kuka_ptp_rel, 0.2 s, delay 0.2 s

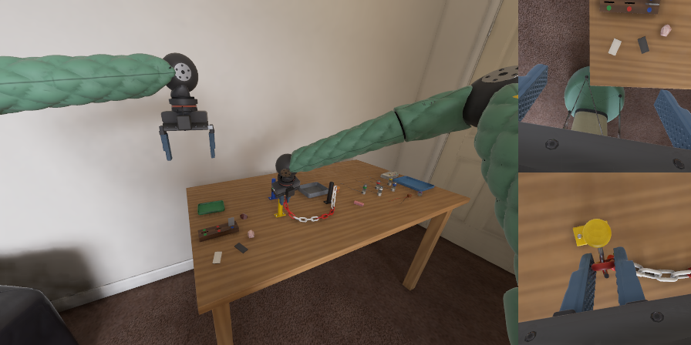R joints -50 139 40 110 89 -57 51, 805 -278 96, 33 -12 -94, 18 -96 19, 20. L joints 120 35 -93 104 117 -97 70, 687 66 367, 0 0 -100, 0 -100 0, 110. Torso joints 501. Camera 154 -21 518, 90 -20 -38, -21 -98 0

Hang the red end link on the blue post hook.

R: PTP_REL {A1 0.99, A2 -1.57, A3 -0.05, A4 1.56, A5 0.13, A6 -0.17, A7 -0.09}
R: GRIP(0.0)
